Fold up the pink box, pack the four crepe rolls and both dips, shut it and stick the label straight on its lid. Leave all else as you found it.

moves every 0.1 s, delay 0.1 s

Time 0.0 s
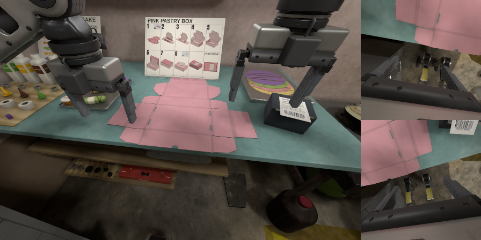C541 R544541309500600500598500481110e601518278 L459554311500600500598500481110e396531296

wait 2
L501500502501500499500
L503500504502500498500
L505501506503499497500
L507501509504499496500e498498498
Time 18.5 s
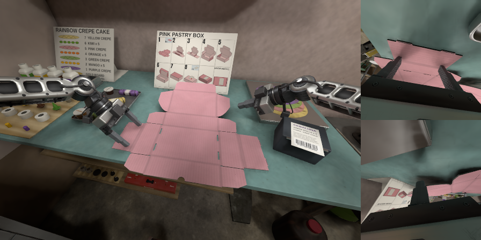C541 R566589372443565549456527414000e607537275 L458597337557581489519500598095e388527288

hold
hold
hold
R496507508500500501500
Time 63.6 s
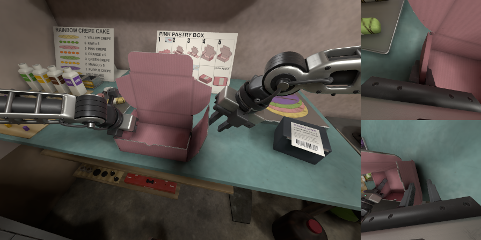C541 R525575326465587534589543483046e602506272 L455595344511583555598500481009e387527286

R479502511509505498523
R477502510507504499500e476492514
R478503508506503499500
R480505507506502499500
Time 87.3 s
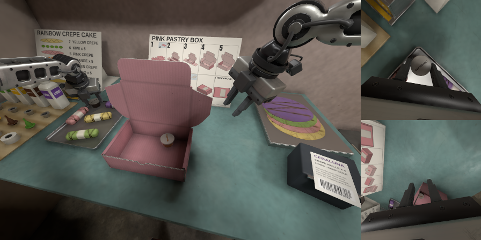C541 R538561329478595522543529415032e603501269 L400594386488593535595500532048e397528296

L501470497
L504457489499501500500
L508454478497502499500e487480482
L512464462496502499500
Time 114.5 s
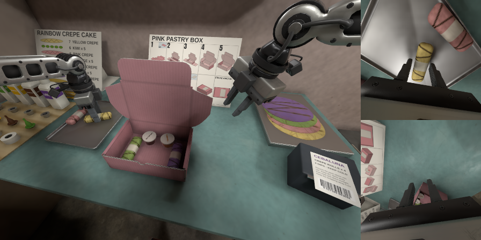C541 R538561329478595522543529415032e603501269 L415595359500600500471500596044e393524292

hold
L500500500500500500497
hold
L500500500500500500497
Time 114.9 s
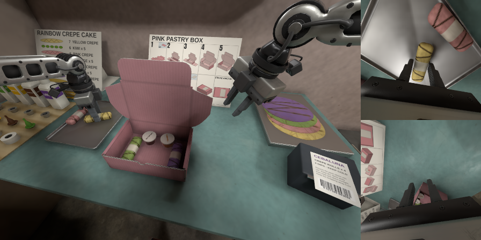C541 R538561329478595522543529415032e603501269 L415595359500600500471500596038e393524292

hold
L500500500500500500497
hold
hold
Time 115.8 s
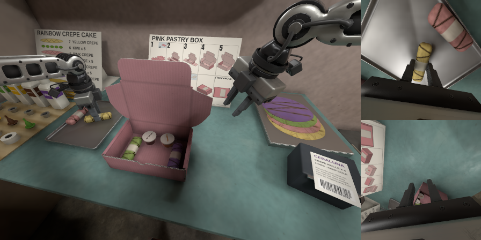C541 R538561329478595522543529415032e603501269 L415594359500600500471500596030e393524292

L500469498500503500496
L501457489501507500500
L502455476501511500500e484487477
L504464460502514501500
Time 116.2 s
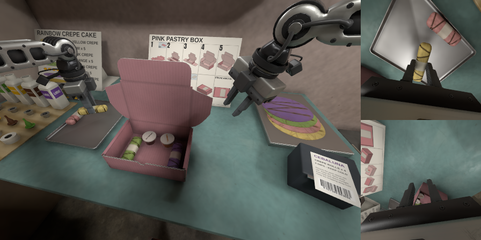C541 R538561329478595522543529415032e603501268 L416580356500600501478499598028e391521289

L506478447502515501500
L510491444501514500500
L518498448501512500500
L536500464501509500500
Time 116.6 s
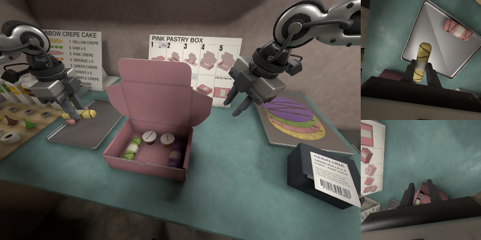C541 R538561329478595522543529415032e603501269 L419572334500600505499495600027e380523273

L554501480501506500500
L563502488502506499500e517478527
L563501488503507499500
L562500488503507499500
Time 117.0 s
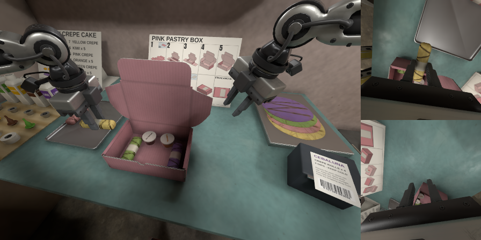C541 R538561329479595522543529415032e603501269 L446572324501600509512491599027e385517280

L562501488502507499500
L559502489501505499500e537478534
L554501490501503499500e541480531
L544500492e535485524
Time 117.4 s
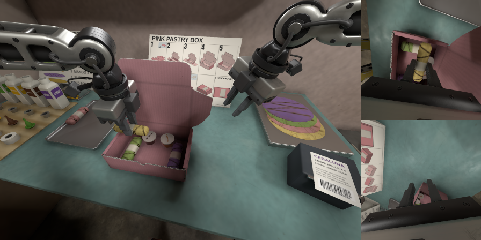C541 R538561329479595522543529415032e603501269 L468573320501599512519488598027e397510291

L532501494
L517501497
L505500499
hold
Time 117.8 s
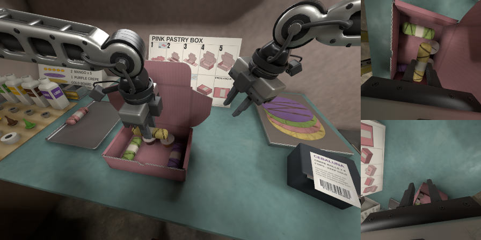C541 R538561329479595522543529415032e603501269 L480573317502599512519488597027e408506299

hold
L500514500
L500529500
L500538500
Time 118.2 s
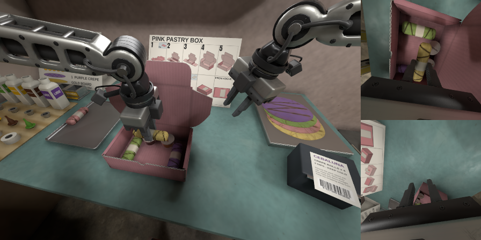C541 R538561329478595522543529415032e603501269 L480579318502599512519488597027e409509301

L500539500
L500533499e506511507
L500523499
L500512500
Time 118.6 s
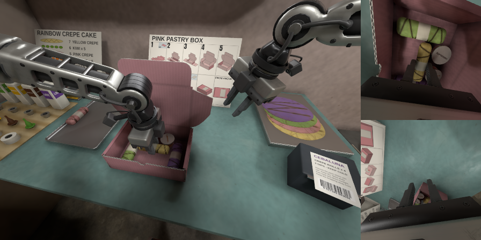C541 R538561329478595522543529415032e603501269 L480593317502599512519488597027e411514304

L500504500500500500512
hold
hold
hold
L500485500
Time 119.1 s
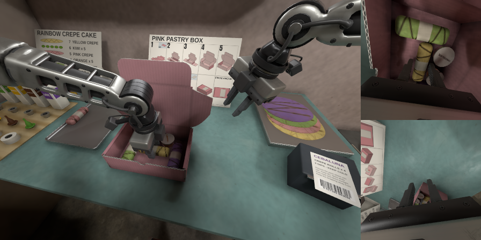C541 R538561329478595522543529415032e603501269 L480595317502599512519488597039e411515304

L499469501
L493457501
L484454503500499500500
L466466506499495500500
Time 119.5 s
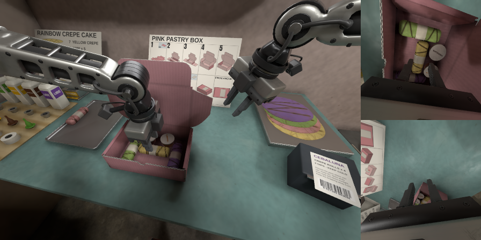C541 R538561329478595522543529415032e603501269 L478580318503599512519487597039e405509298

L449482509498490500500e459507467
L440493511497485499500e458515463
L438498512497482499500e462521463
L437500512497480499500e468524464
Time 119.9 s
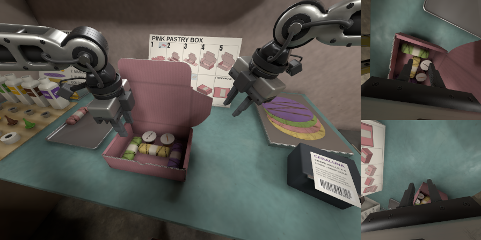C541 R538561329478595522543529415032e603501269 L459572321502599510505490599039e392512287

L437500512497479499500e474524466
L437500512497480499500e480522469
L438500513498481500500e486518475
L444502523499480499500
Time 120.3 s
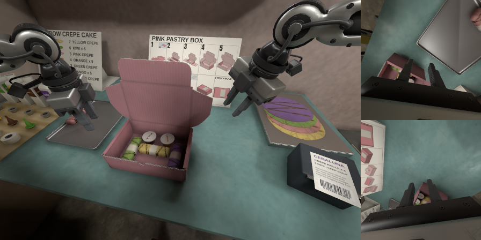C541 R538561329478595522543529415032e603500269 L428572327503600506472495596039e378525269

L450503534501478498504
L455504543502472497500
L458505547504465497506
L461508548505461496500
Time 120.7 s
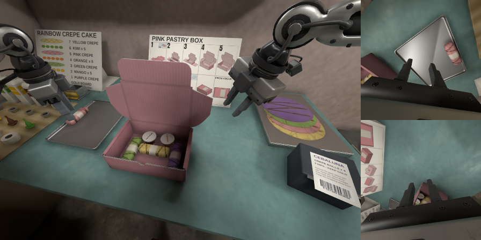C541 R538561329478595522543529415032e603501269 L409573340505600508443497582043e378526270

L464510546505460495506
L473515538505462496500e511494520
L482519529504468497512
L490515517503478498500
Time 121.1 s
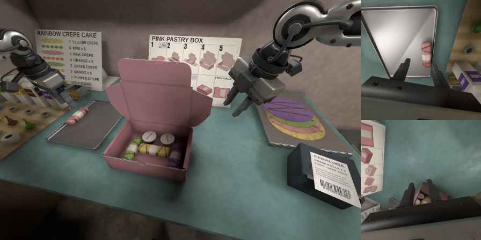C541 R538561329479595522543529415032e603501269 L394578360505598517405499532065e384523279

L496510508502488499500
hold
hold
hold
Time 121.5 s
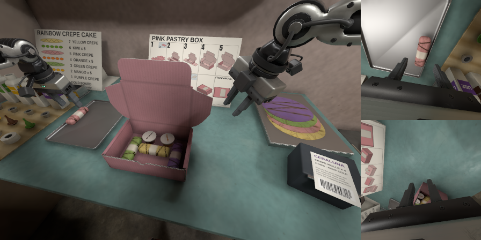C541 R538561329478595522543529415032e603500269 L392582363504598520401500517065e384523280

L500514500500499500500
L499527499500499500497
L499530499500499500509
L500524500500499500497
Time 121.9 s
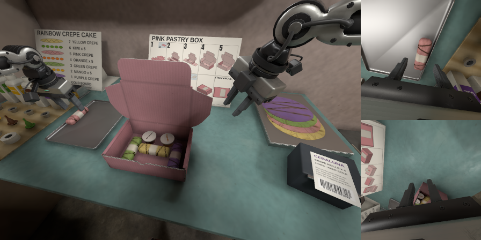C541 R538561329479595522543529415032e603500269 L392589363503598520401500516062e384525281

L500514500500500500500
L500505500500500500497
L500500500
L500499500501500500497
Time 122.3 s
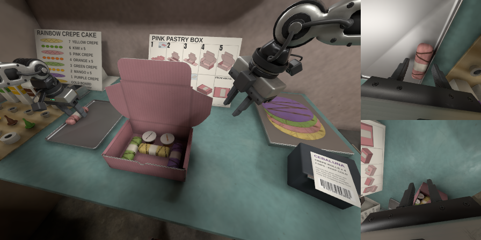C541 R538561329478595522543529415032e603500269 L392595363503598520401500515058e384526281

hold
L500500500500500500497
hold
hold
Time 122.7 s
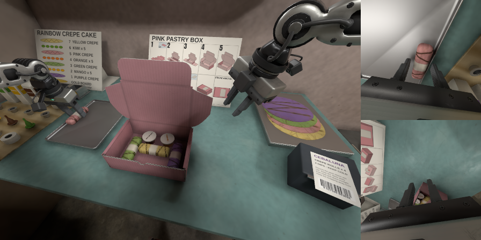C541 R538561329478595522543529415032e603500269 L392594363503598521401500515052e384526281

L500500500500500500497
hold
L500500500500500500497
hold
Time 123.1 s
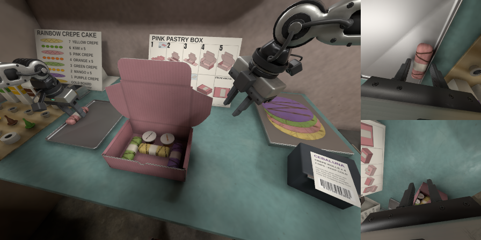C541 R538561329478595522543529415032e603500269 L392594363503598521401500515049e384526281

L500500500500500500497
hold
L500500500500500500497
hold
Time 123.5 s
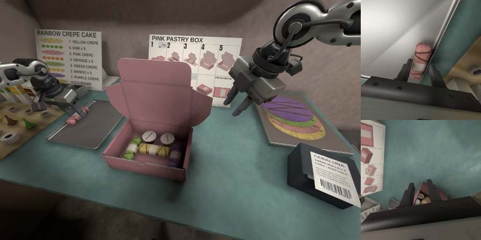C541 R538561329478595522543529415032e603500269 L392594363503598521401500515043e384526281

L501500500500500500497
hold
L500500500500500500497
hold
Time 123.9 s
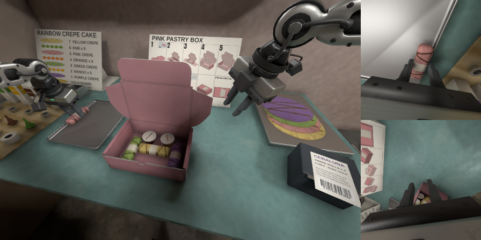C541 R538561329478595522543529415032e603500269 L392594363503598521401500515038e384526281

L500500500500500500497
hold
L499500500500500500497
hold
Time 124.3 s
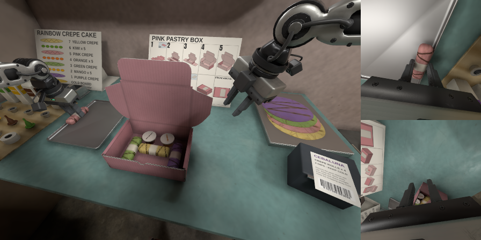C541 R538561329478595522543529415032e603500269 L392594363503598521401500515032e384526281

hold
L500500500500500500497
hold
hold
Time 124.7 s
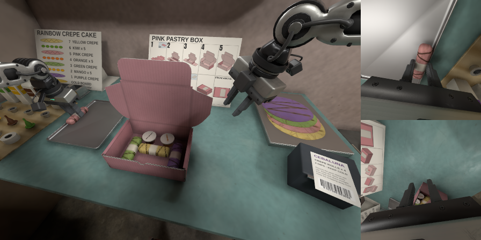C541 R538561329478595522543529415032e603500269 L392594363503598521401500516029e384526281

L500486500
L502470498499503500500
L508457491498514501500
L515454482497526501500
